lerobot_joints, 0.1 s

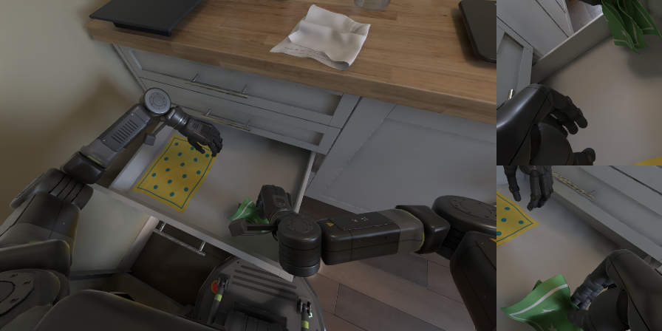R joints 71 20 -97 133 12 -91 106, 344 58 638, -4 31 -95, 99 14 1, 1, tips 12 35 125, 18 50 125, 4 51 126, -12 48 122, -28 49 109. L joints 52 52 -38 88 95 -80 -71, 502 274 613, -1 0 -100, 0 100 0, 26, tips 15 -26 124, 21 -67 126, 4 -67 125, -13 -68 122, -27 -70 109. Torso joints 110. Base. Head 14 46. Camera 210 21 1154, 44 17 -88, 23 -97 -7
{"right_j1.pos": 70.6, "right_j2.pos": 20.4, "right_j3.pos": -96.6, "right_j4.pos": 133.1, "right_j5.pos": 11.5, "right_j6.pos": -91.0, "right_j7.pos": 105.7, "right_grip.pos": 1, "right_thumb_x.pos": 12.2, "right_thumb_y.pos": 34.8, "right_thumb_z.pos": 124.6, "right_index_x.pos": 17.6, "right_index_y.pos": 50.0, "right_index_z.pos": 125.3, "right_middle_x.pos": 3.9, "right_middle_y.pos": 51.2, "right_middle_z.pos": 126.0, "right_ring_x.pos": -12.2, "right_ring_y.pos": 47.8, "right_ring_z.pos": 122.0, "right_little_x.pos": -27.8, "right_little_y.pos": 49.3, "right_little_z.pos": 109.3, "left_j1.pos": 52.4, "left_j2.pos": 51.6, "left_j3.pos": -38.3, "left_j4.pos": 88.4, "left_j5.pos": 94.5, "left_j6.pos": -79.9, "left_j7.pos": -71.1, "left_grip.pos": 27, "left_thumb_x.pos": 14.9, "left_thumb_y.pos": -26.0, "left_thumb_z.pos": 124.2, "left_index_x.pos": 21.0, "left_index_y.pos": -67.1, "left_index_z.pos": 125.5, "left_middle_x.pos": 3.7, "left_middle_y.pos": -67.3, "left_middle_z.pos": 125.0, "left_ring_x.pos": -12.6, "left_ring_y.pos": -67.8, "left_ring_z.pos": 121.7, "left_little_x.pos": -27.5, "left_little_y.pos": -70.0, "left_little_z.pos": 109.2, "t1.pos": 110.0, "forward.pos": 0.0, "left.pos": 0.0, "turn_left.pos": 0.0, "pan.pos": 14.0, "tilt.pos": 46.1}

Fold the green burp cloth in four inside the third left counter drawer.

{"right_j1.pos": 66.7, "right_j2.pos": 18.2, "right_j3.pos": -97.3, "right_j4.pos": 133.9, "right_j5.pos": 6.2, "right_j6.pos": -97.3, "right_j7.pos": 111.2, "right_grip.pos": 0, "right_thumb_x.pos": 17.6, "right_thumb_y.pos": 59.9, "right_thumb_z.pos": 115.0, "right_index_x.pos": 19.9, "right_index_y.pos": 35.8, "right_index_z.pos": 119.5, "right_middle_x.pos": 4.2, "right_middle_y.pos": 44.4, "right_middle_z.pos": 121.7, "right_ring_x.pos": -12.1, "right_ring_y.pos": 47.8, "right_ring_z.pos": 121.7, "right_little_x.pos": -27.8, "right_little_y.pos": 49.2, "right_little_z.pos": 109.3, "left_j1.pos": 52.4, "left_j2.pos": 51.5, "left_j3.pos": -38.4, "left_j4.pos": 88.3, "left_j5.pos": 94.5, "left_j6.pos": -79.9, "left_j7.pos": -71.1, "left_grip.pos": 27, "left_thumb_x.pos": 14.9, "left_thumb_y.pos": -26.1, "left_thumb_z.pos": 124.2, "left_index_x.pos": 20.8, "left_index_y.pos": -67.9, "left_index_z.pos": 125.2, "left_middle_x.pos": 3.7, "left_middle_y.pos": -67.6, "left_middle_z.pos": 125.1, "left_ring_x.pos": -12.6, "left_ring_y.pos": -68.1, "left_ring_z.pos": 121.7, "left_little_x.pos": -27.4, "left_little_y.pos": -70.1, "left_little_z.pos": 109.2, "t1.pos": 110.2, "forward.pos": 0.1, "left.pos": -0.3, "turn_left.pos": 0.0, "pan.pos": 14.0, "tilt.pos": 46.1}
